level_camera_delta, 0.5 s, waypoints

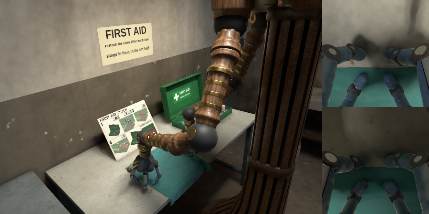R 156 859 1225, 4 100 4, -5 4 -100, 55, tips 0 -38 179, 37 0 179, 0 37 178, -36 0 178. L -123 859 945, -4 100 -4, -100 -4 -2, 55, tips 0 38 178, 37 0 179, 0 -37 178, -37 0 178. Base. Camera 1678, -2 40 92, 100 5 0

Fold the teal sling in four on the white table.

R497503498500500499481t500512500i491500500m499492500r509500500 L503502502499500500486t500492501i492500501m500506501r507500501 B500500500
